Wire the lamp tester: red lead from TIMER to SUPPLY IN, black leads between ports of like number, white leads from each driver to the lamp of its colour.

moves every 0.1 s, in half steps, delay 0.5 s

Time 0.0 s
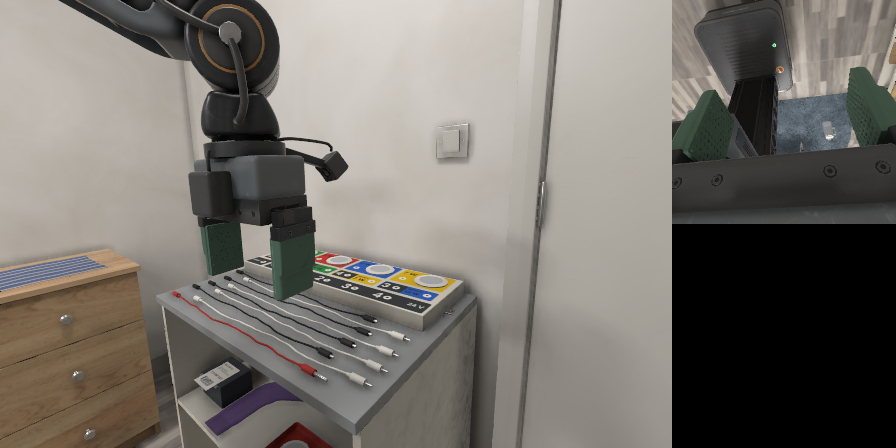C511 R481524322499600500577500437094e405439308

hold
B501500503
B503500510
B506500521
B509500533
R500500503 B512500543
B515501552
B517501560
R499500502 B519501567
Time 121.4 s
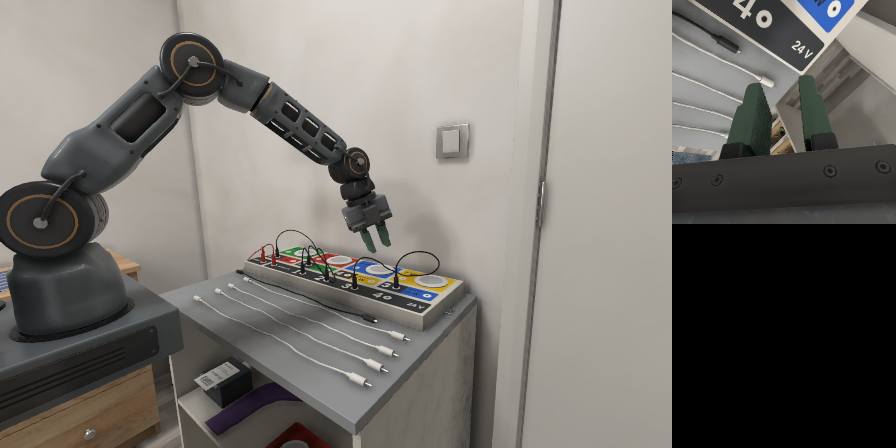C511 R525545424533594498592468523026e442455394

R492510484470476493500
R494526488473476493500
R494556491476478495500
R496582492481482496500
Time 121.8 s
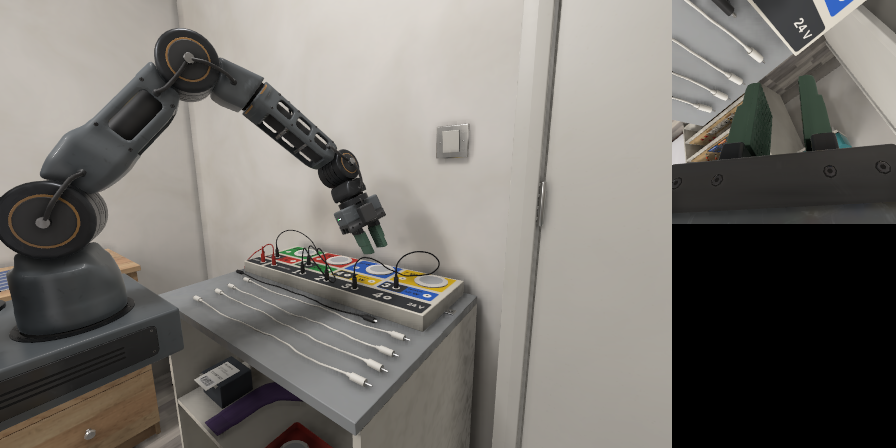C511 R523545420539591486584471546026e439453394

R498602496485490497500
R500602497492494497500
R498582499
R498552499
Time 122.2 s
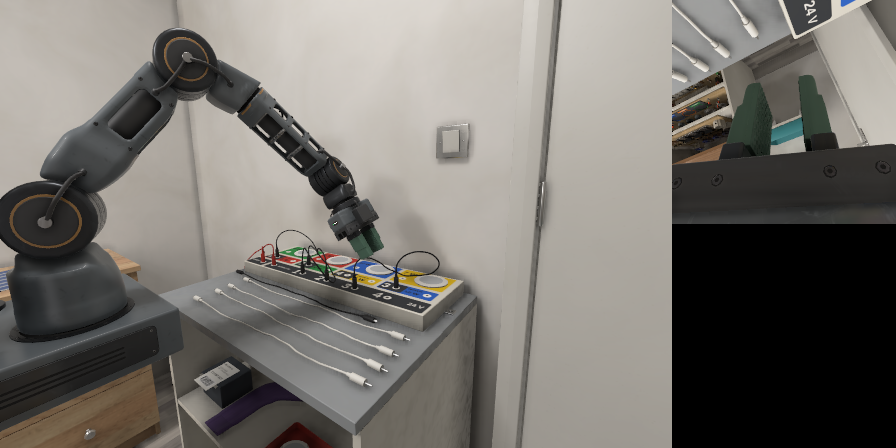C511 R521547417547585476572478566026e438453396

R500524500
R500508500
hold
hold
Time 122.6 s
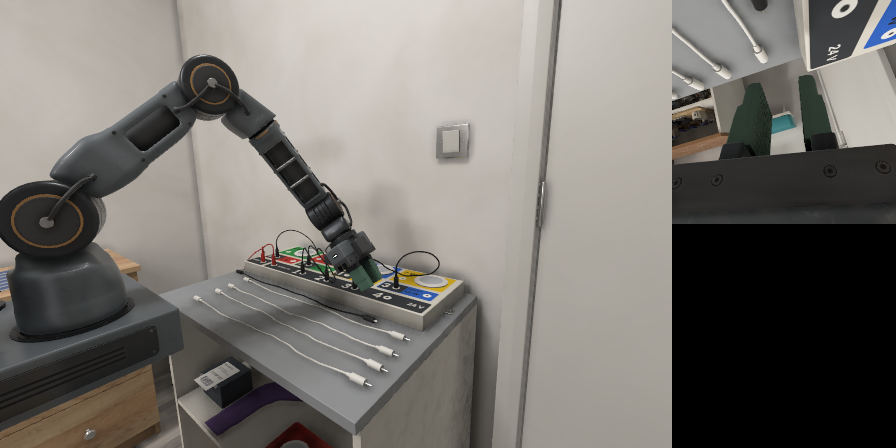C511 R520566416552581471565484574026e446462401

hold
R502506501500500500491
R502512501
R502524501
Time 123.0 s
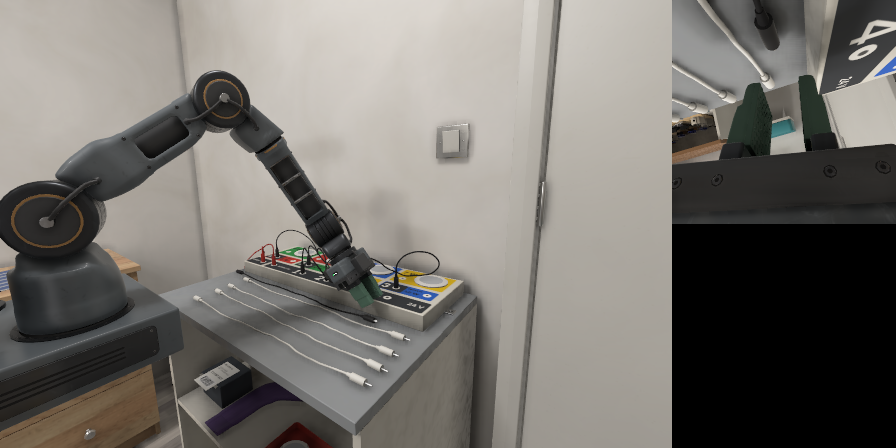C511 R520573416552581472565484574026e449467403

R502530501500500503500
R502536501
R500534500
R498528499
R500518500
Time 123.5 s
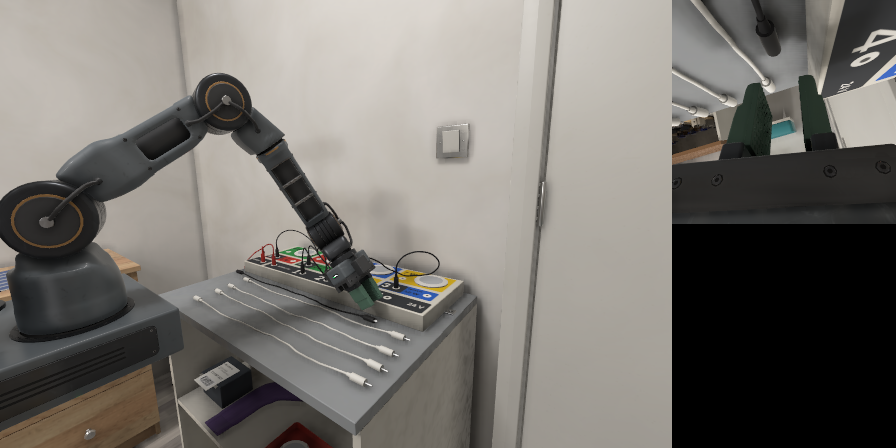C511 R520575416552581472565484574024e449468403

R497510498
R493502493498500499500
R488502489494500495500
R483502485487500493500
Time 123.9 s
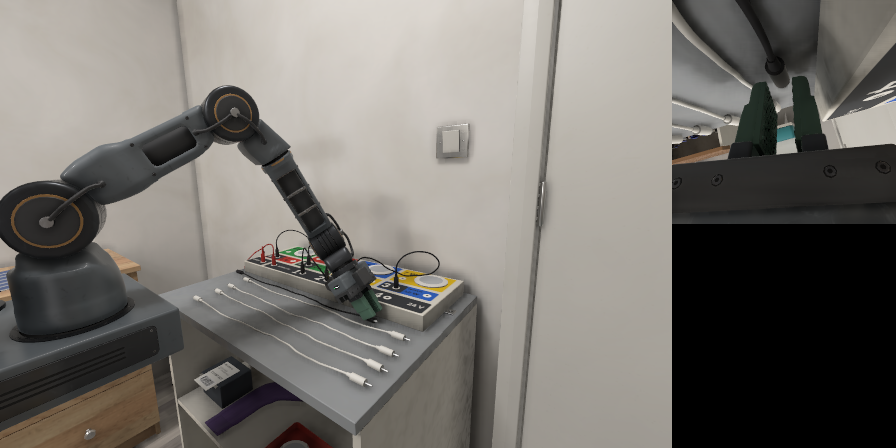C511 R520582416551581472565485574017e452472405

R484500488479498488500
R484500491472496485500
R487500498468496482500
R489500502467496481500
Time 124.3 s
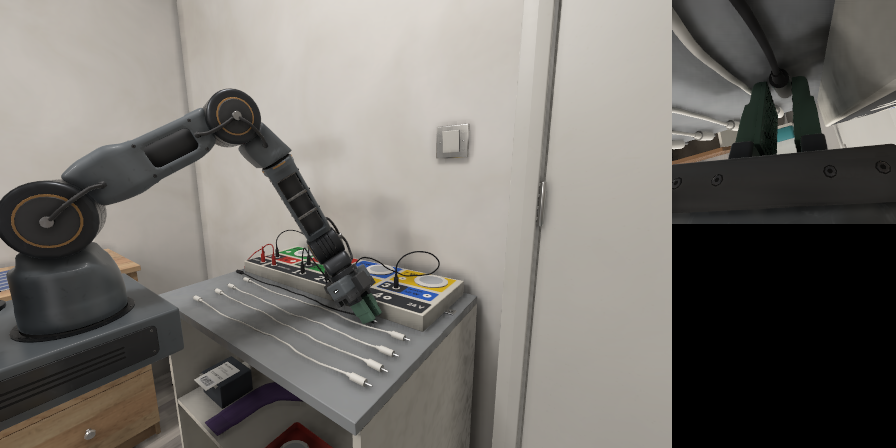C511 R520584415552581471565485574016e452474405

R491500506468496482500
R491500506470496483500
R495500504483498490500
hold
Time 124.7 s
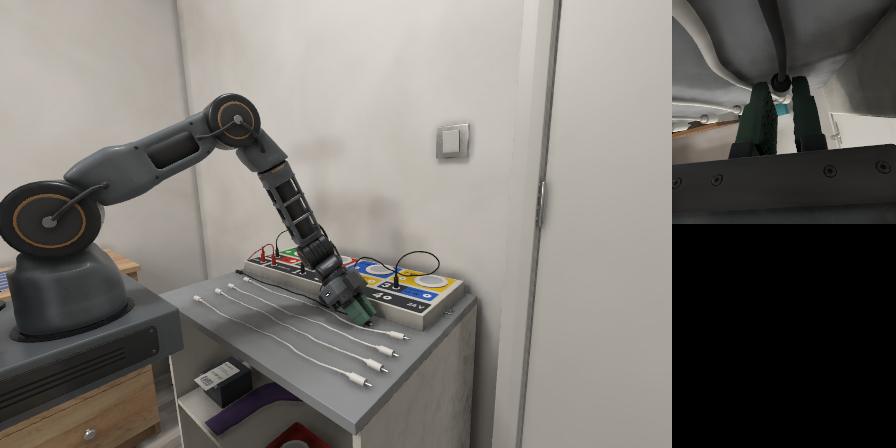C511 R517583413560569460562490578017e451475408

R497502500500500500500
hold
hold
R497500500
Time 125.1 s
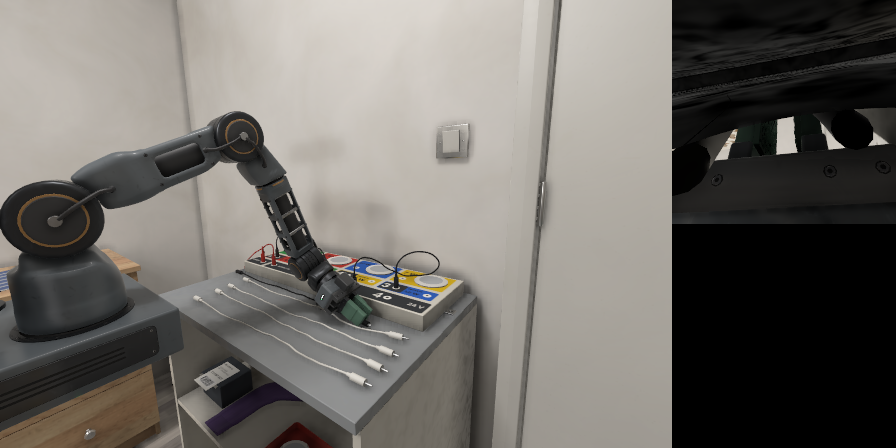C511 R516583414570550449559500581017e450481415

R497500500500500503483
hold
hold
hold
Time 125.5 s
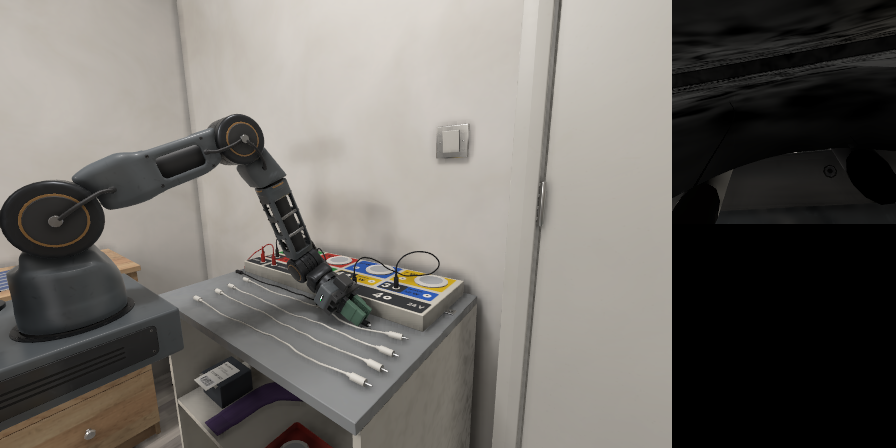C511 R516583414570549449559500581017e450482416

hold
hold
R501500498
hold
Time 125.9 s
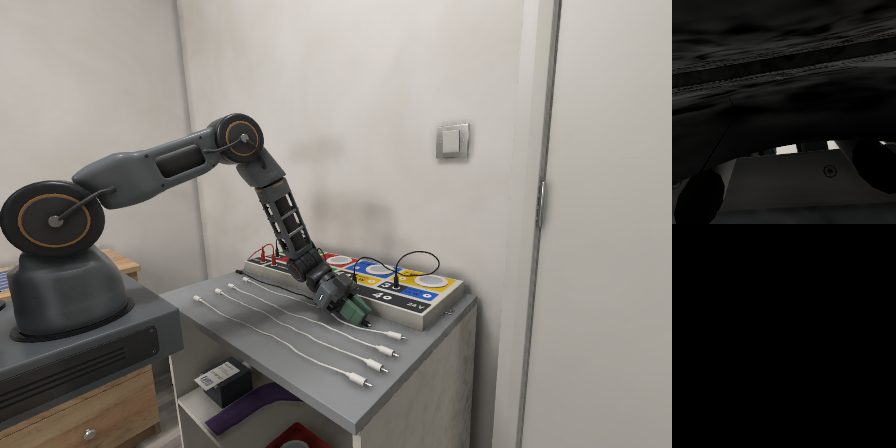C511 R515583415570550449559500581017e450482416

hold
hold
hold
hold
hold
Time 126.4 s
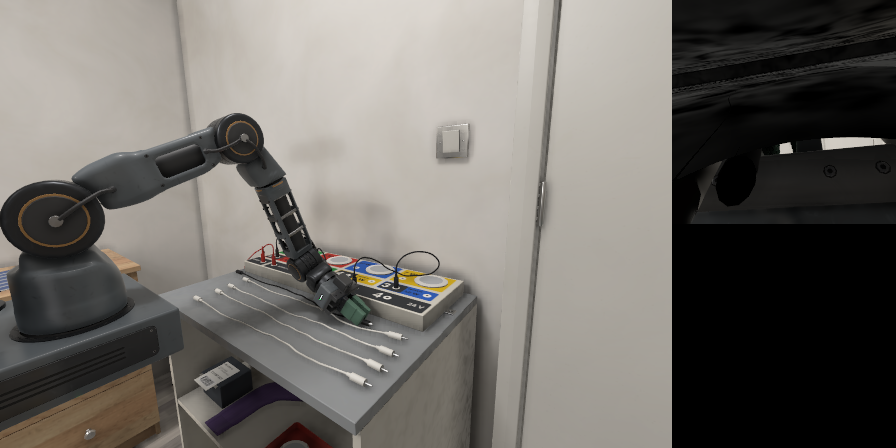C511 R515583415570550449559500581012e450482416

R499500502
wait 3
R496476502
R495452504
R493426507503502500500
R493414510504502501500
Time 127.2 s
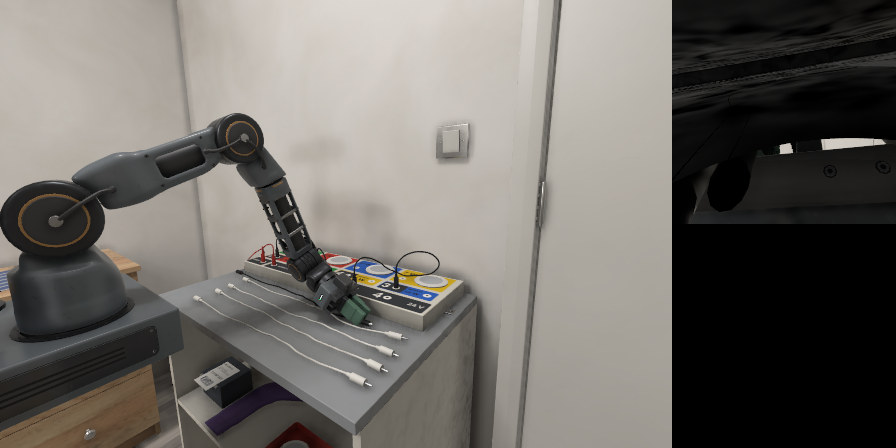C511 R515583415570550449559500581012e450482416

R493418513511506505500
R495430514517510510500
R499436519523512512500
R497436525529514514500
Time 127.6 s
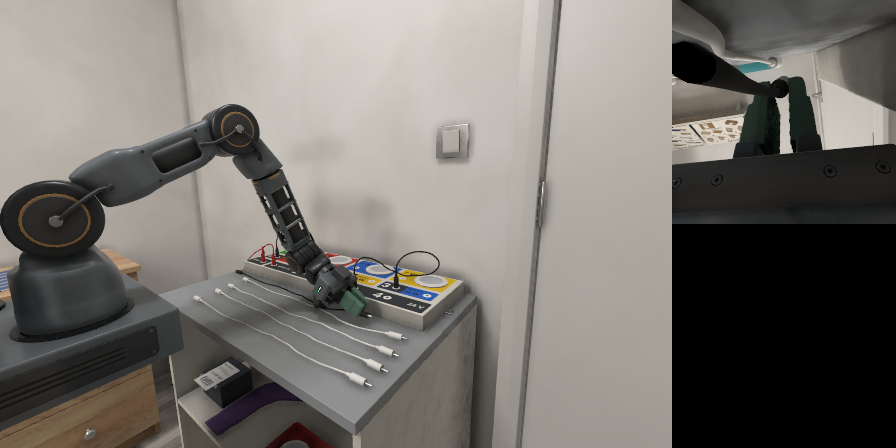C511 R514576415570550449559500581012e448478415

R495440531533516516500
R496450536532516518500
R498464540532516518500
R496480544533516516500
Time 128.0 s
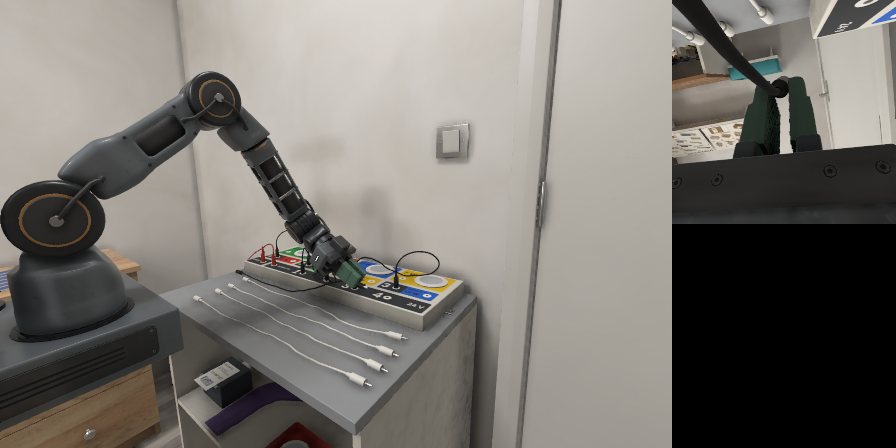C511 R513560418565558451563495578012e442465410

R496492544533516516500
R496500544533516516500
R496504544533516516500
R493504544533516516500
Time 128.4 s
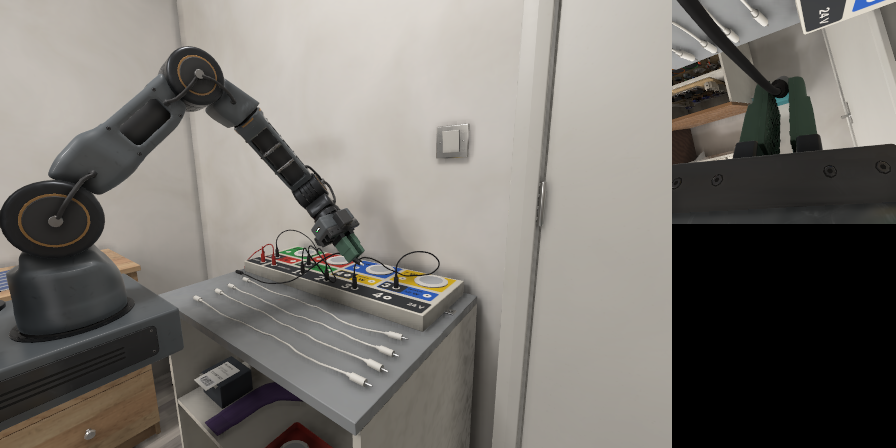C511 R512548425552575460572487568012e436456405

R494502545533516516500
R494502545533516516500
R494502545533516516500
R494500545532516518500
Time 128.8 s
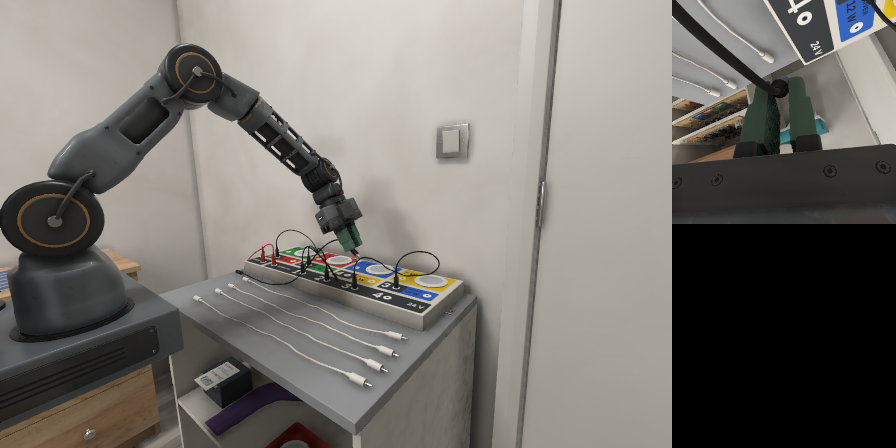C511 R511547434538589474582481555012e436455404

R496500544532516518500
R496500546533516516500
R496500546533516516500
R494500545533516516500
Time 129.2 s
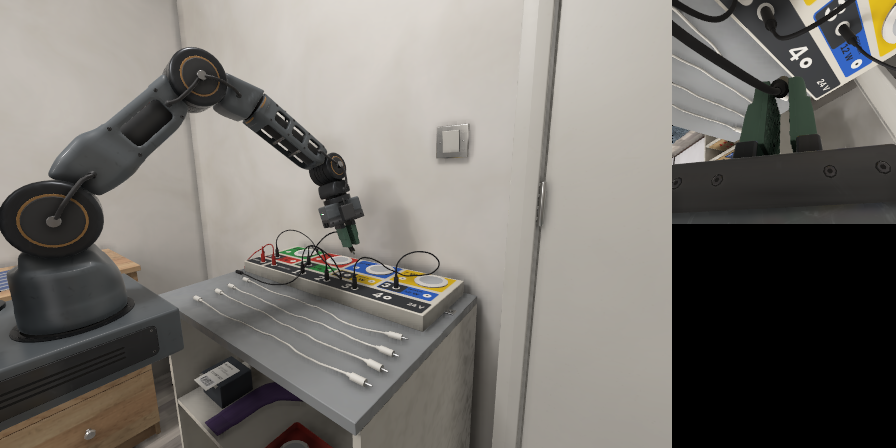C511 R510547444525597492590480540012e438457404

R496498544533516516500
R497496542533516516500
R497498538533516516500
R497502532531516515500
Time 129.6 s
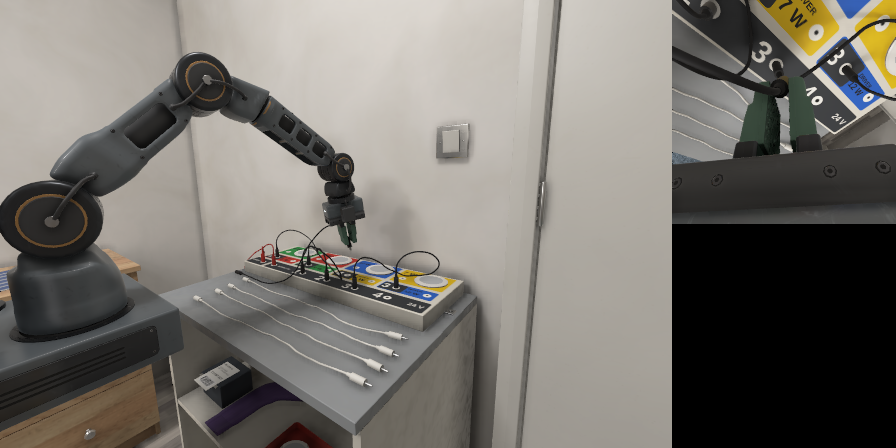C511 R509547453513598513596484524012e441459404

R497520525528514513500
R499544519523512512500
R501576513516508509500
R500592507509504504500
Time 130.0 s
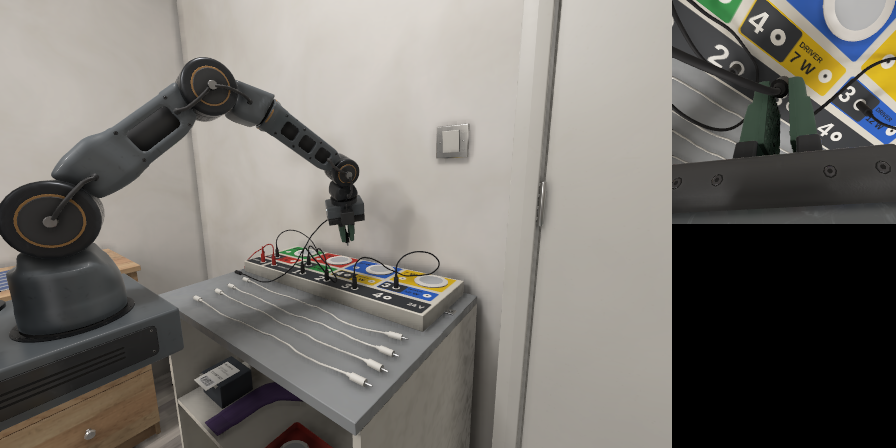C511 R508547463504594534599492510012e443461404

R499582502
R498560499
R500530500
R500510500
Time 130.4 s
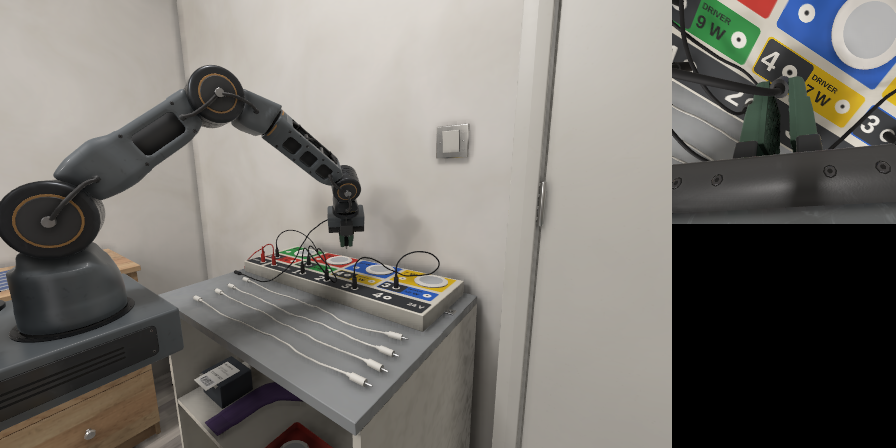C511 R508553468500586551600501499012e446464404

hold
hold
hold
R500502500
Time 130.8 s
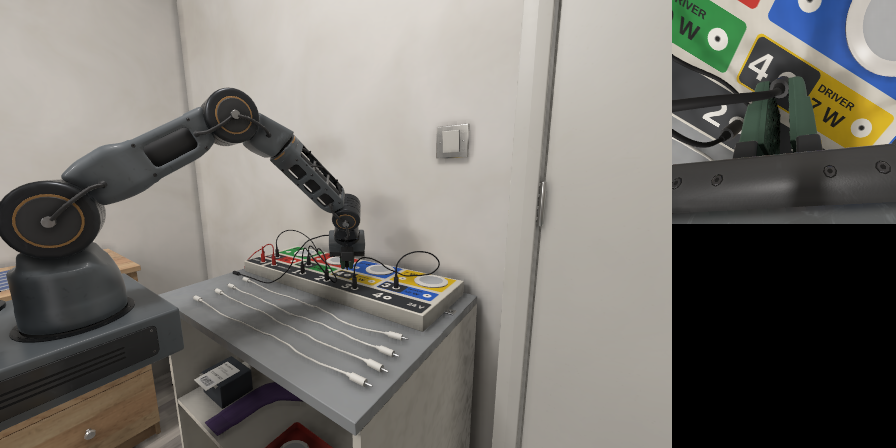C511 R507569468500585553600502498012e451473406

R500506500
R502510501
R502510501
R500510500
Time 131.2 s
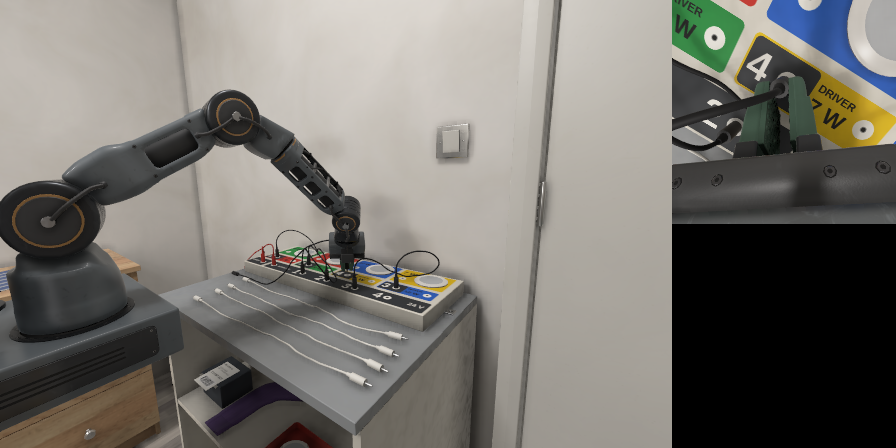C511 R508569468500585553600501498012e452474407

R501512498
R501516498
R501520498
R500524500
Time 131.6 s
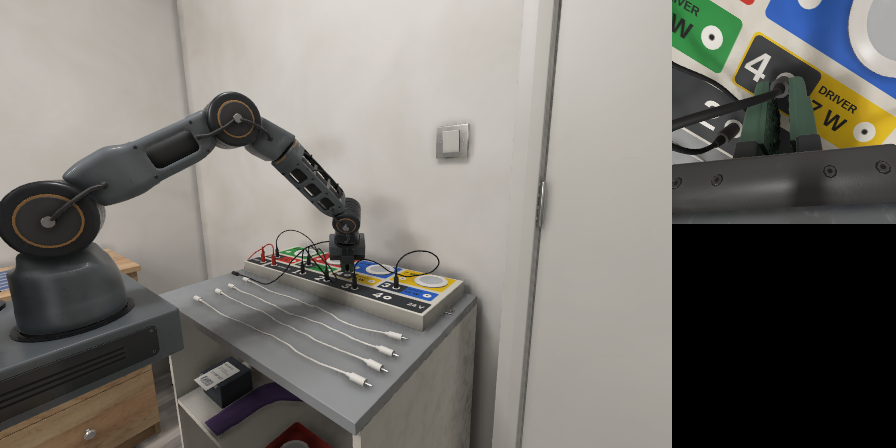C511 R508571468500585553600502498012e452474407

R500528500
R500528500
R500530500
hold
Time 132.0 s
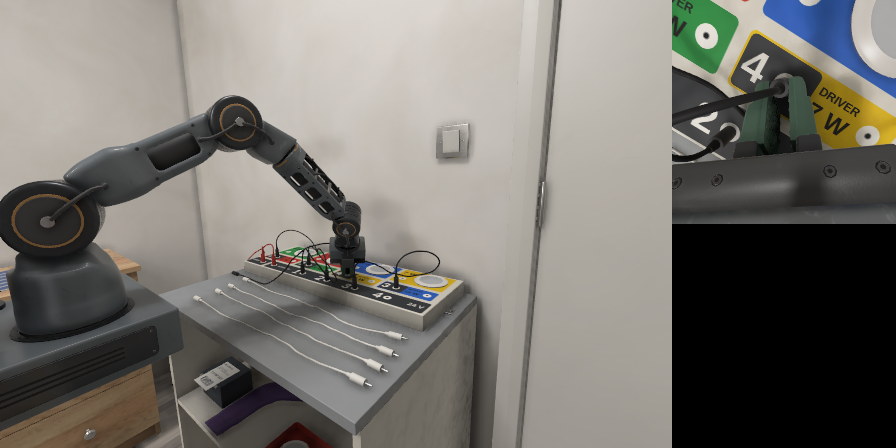C511 R508573468499584554600502499012e453476407

R498530499
hold
R500530497493502503500
hold
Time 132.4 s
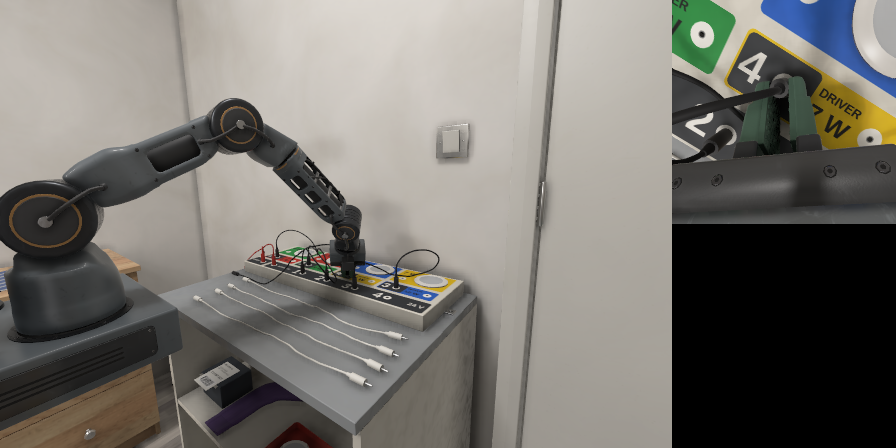C511 R508574468500583555600501499012e454477407

hold
R501512498
R501500498
R501496498
hold
R501496498
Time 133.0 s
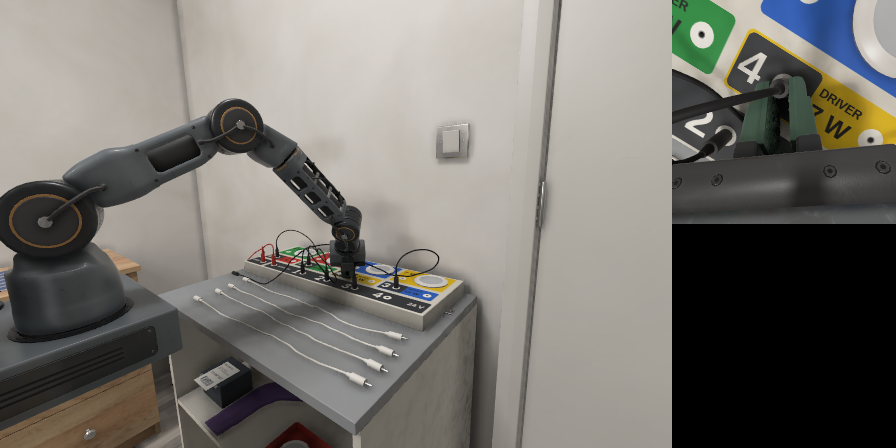C511 R508574468500583556600501499012e454478407

hold
R498496499500500500510
hold
hold
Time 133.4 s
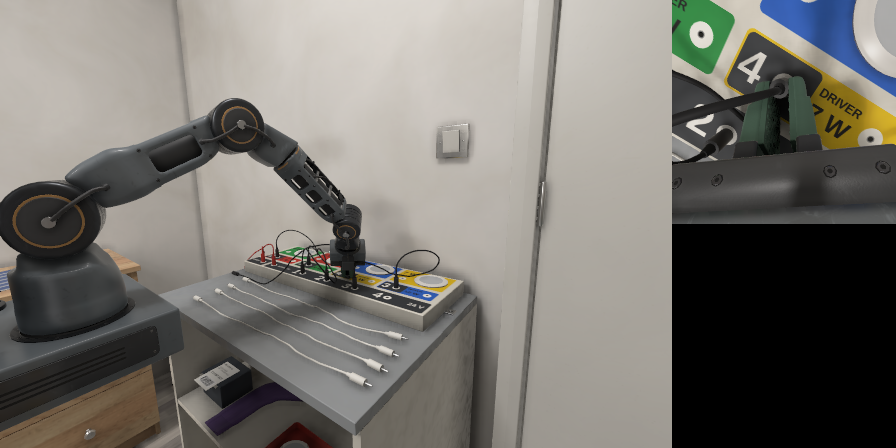C511 R508574468499585553600502498012e453477407

hold
R501498498
R501482488
R499460477
R500432473
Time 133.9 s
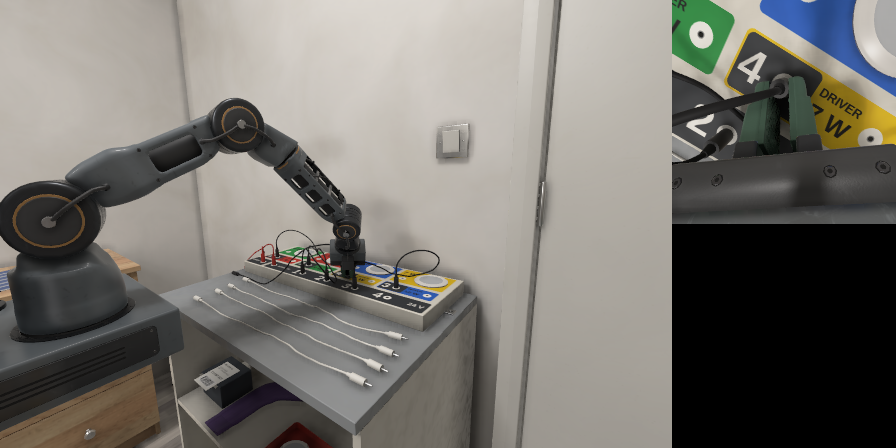C511 R508574468499585553600502498016e453477408

R499412474499504504500
R495406484497510508500
R490414497496514512500
R483432507495520516500
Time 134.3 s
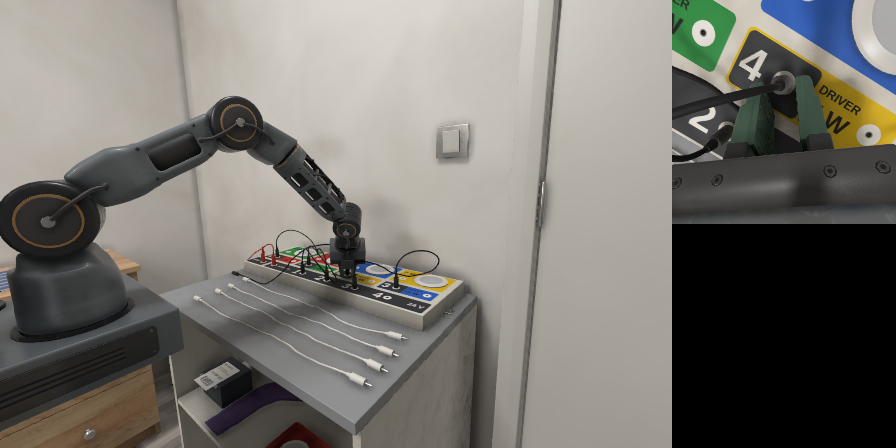C511 R508573467499585553600502498022e453475407

R477450511494526518500
R468472514493530520500
R462490519494530523500
R454500523492530524500
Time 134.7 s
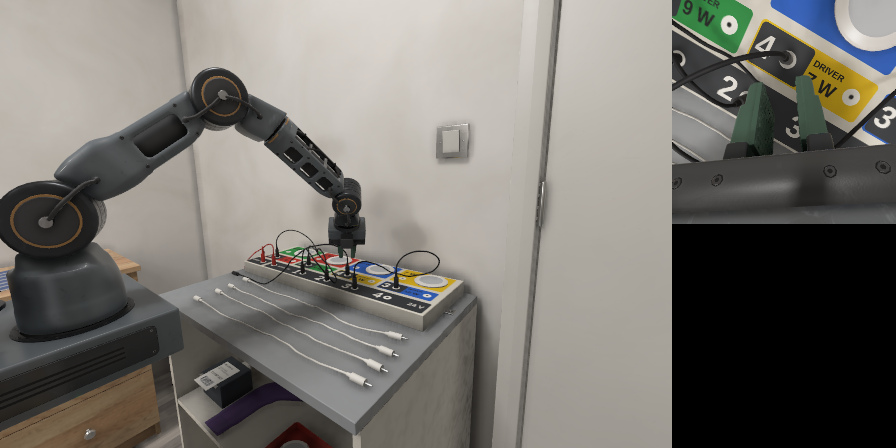C511 R507556462499585552600504495022e448464401

R445500525492530524504
R438500527494532523500
R435502529494532523500
R432502532494530523500
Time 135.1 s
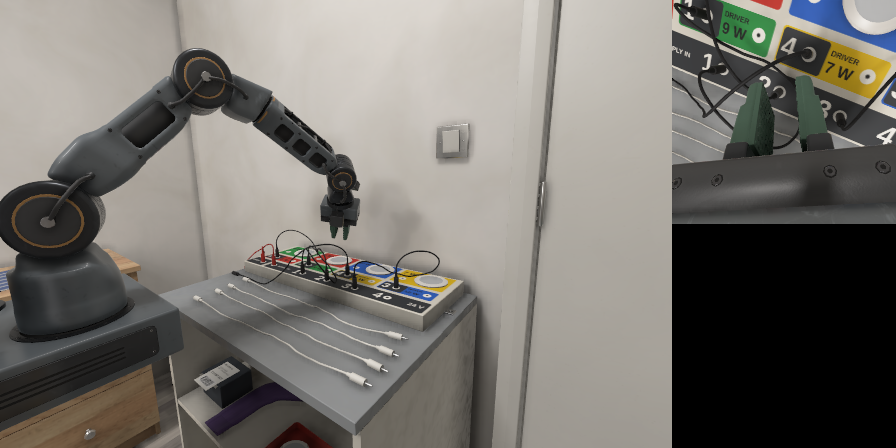C511 R503545464498587549596516477022e442458401

R429500533492530524500
R431498531492532524500
R431500531494532523500
R432500532494530523500
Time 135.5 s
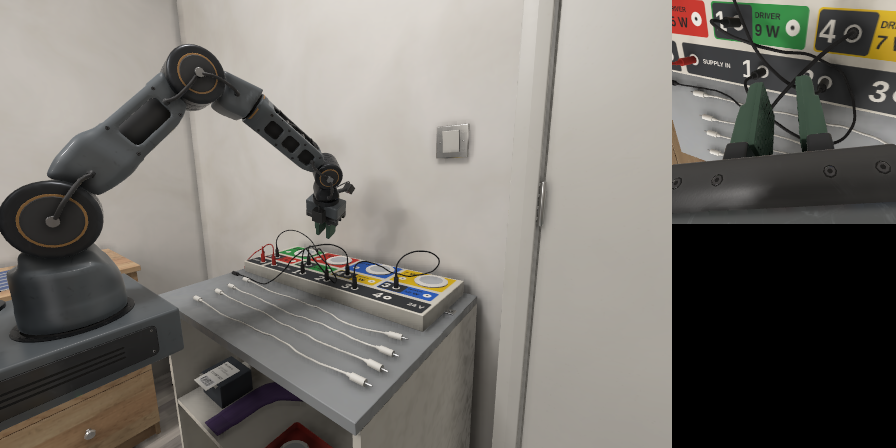C511 R491544469493589545584529455024e437456403

R432500532492530524500
R432500532492530524500
R431500531494532523500
R431500531494532523500
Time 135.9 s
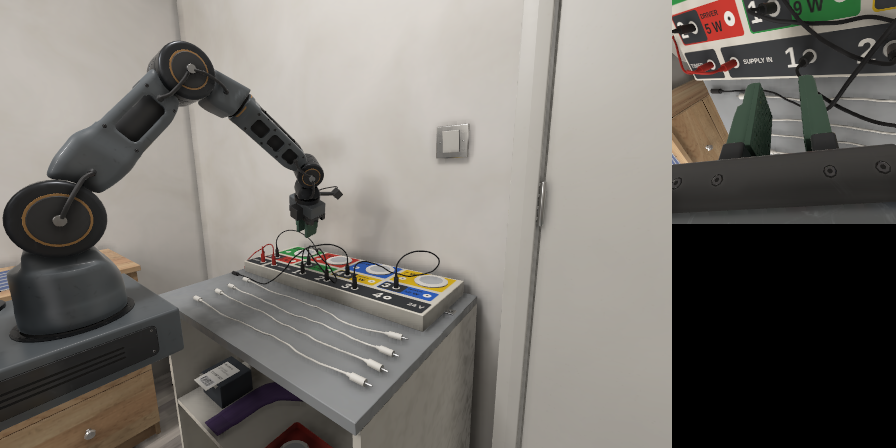C511 R477545476489590542566539435026e431453406

R431500531494530523500
R431498534494530523500
R431498534492530524500
R429500533492532524500
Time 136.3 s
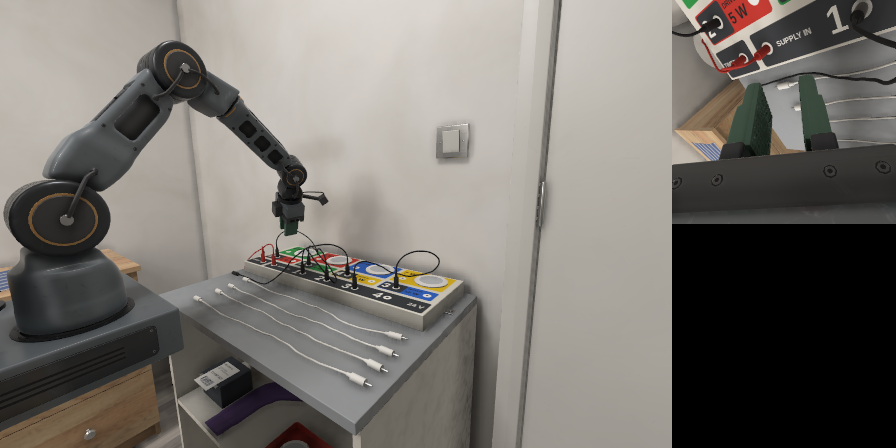C511 R462545483483590541542544421026e426452409

R431500531494532523500
R432498532494530523500
R432498532494530523500
R432500532492532524500
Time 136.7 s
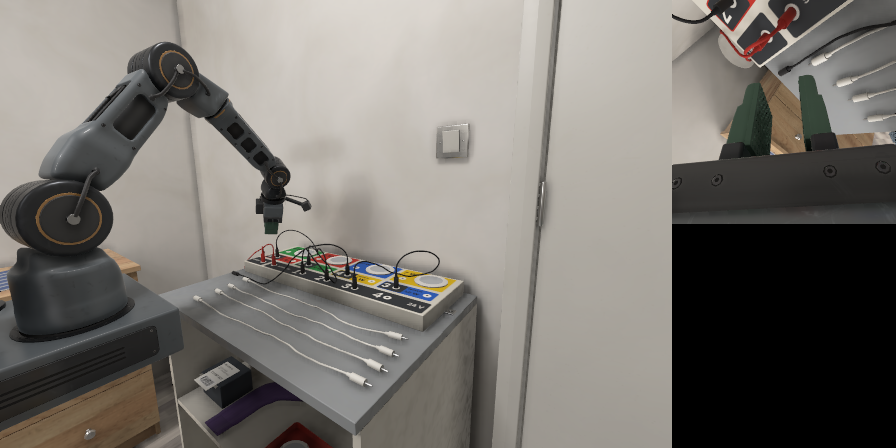C511 R448545489478589540516544412026e421451411

R435500529492532524500
R442498529494530523500
R450500525494530523500
R456508520494530523500
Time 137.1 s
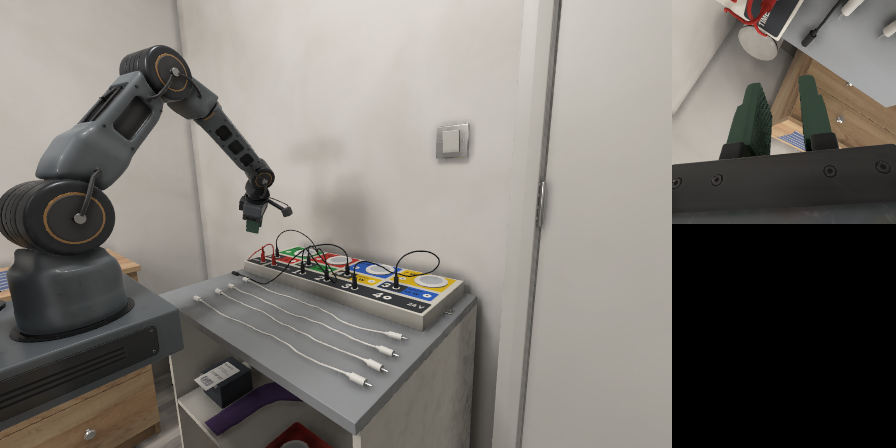C511 R433544496473587541488539409026e416451414

R463524517493528520500
R472554515495524516500
R479582512497518515500
R488602506499512509500
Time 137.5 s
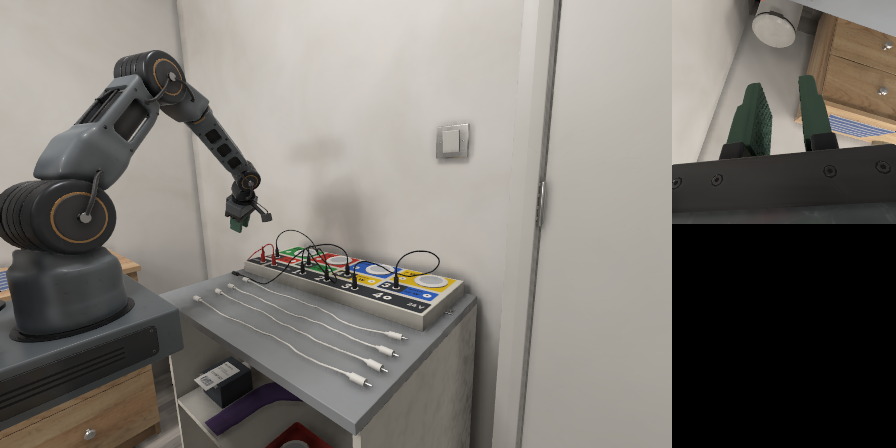C511 R420544503469585543462530413026e411452417

R495604504499506504500
R497584500
R500554500
R500524500
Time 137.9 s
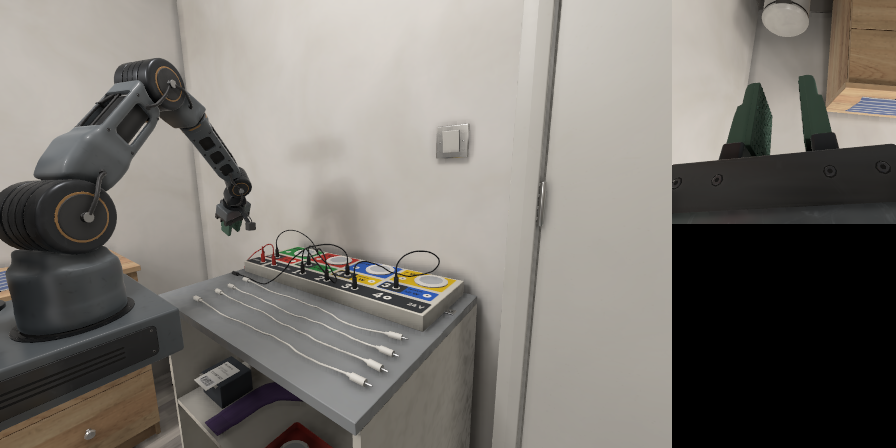C511 R411550507466582546441519422026e409455421

hold
R500500500
hold
R500500500500500500491
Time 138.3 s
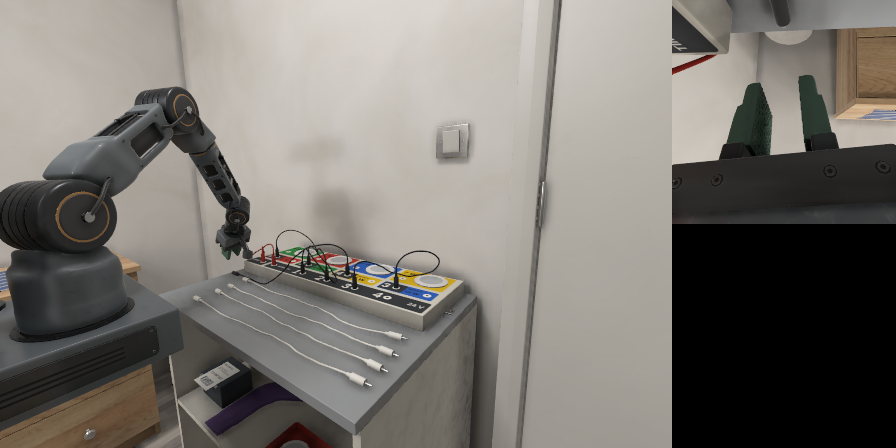C511 R410570508464581547436515425026e411466431

R500506500
R503512500
R503524500498502499500
R503532500
R500538500
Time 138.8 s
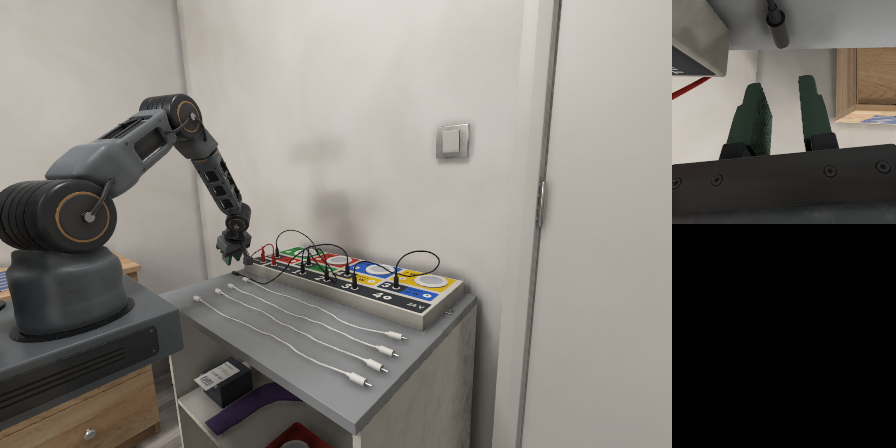C511 R409573508465581547436516425026e412468432

R500536500
R500528500
R500518500
R498508499
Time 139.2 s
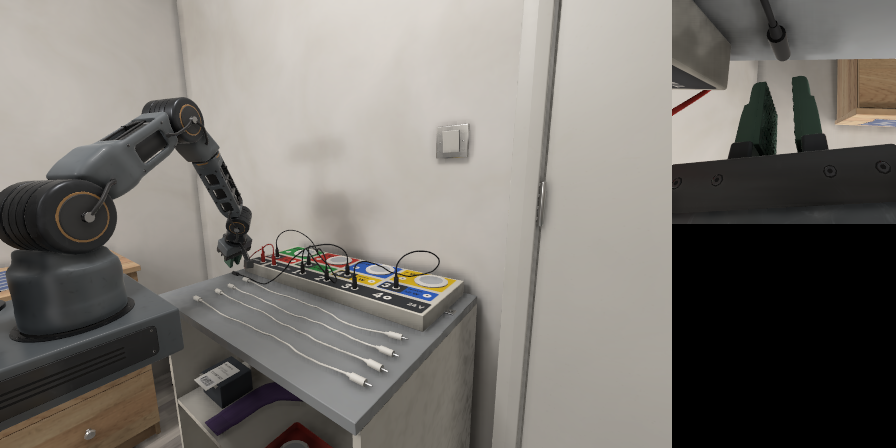C511 R410577508465581547435515425017e412469433

R498504496502500501500
R496504495503500507500
R496502492503502512500
R497502490506504519500
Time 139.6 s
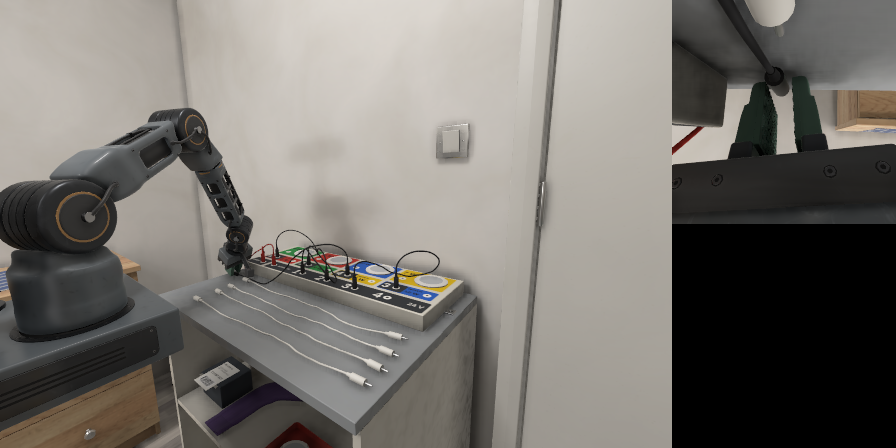C511 R410584508465581547435515425017e413474436

R500502490507504525500
R504502491509504529500
R506500492511504530500
R507502493509504529500
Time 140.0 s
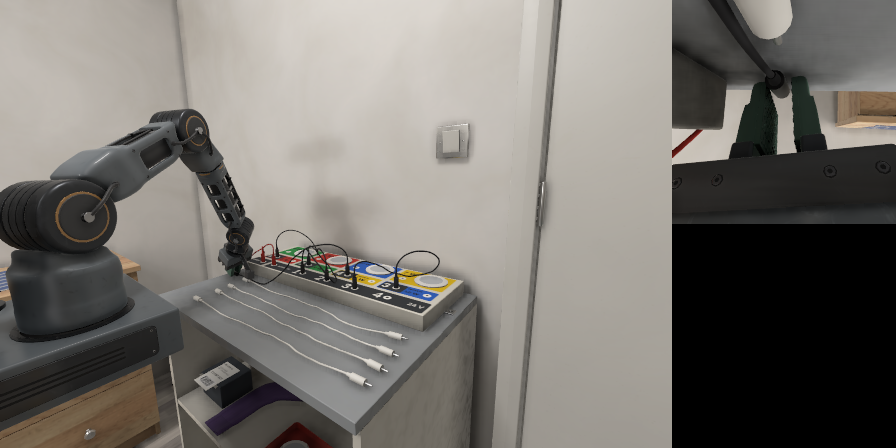C511 R410584508463579548435515426016e413475436

R507502493508504526500
R506502495505502516500
R506502495
R504502495497500500500
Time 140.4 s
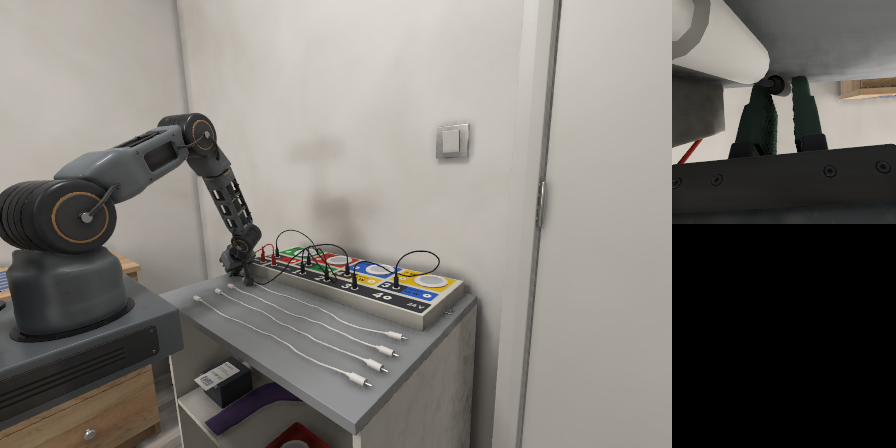C511 R410583506451568555430507429017e418477436

hold
hold
hold
hold
